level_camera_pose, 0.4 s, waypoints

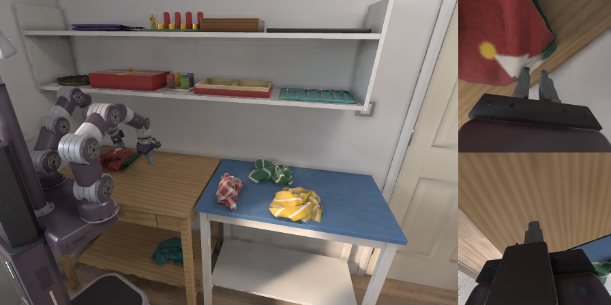R -404 600 1170, 2 99 14, 39 -14 91, 0. L -679 649 1488, 9 89 45, -41 -38 83, 22. Base. Camera 1537, 0 42 91, 100 -1 0
R399650543502599514539486591000 L330662622509589545459462583022 B500500500

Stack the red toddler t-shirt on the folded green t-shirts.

L330661619509590543435472571037
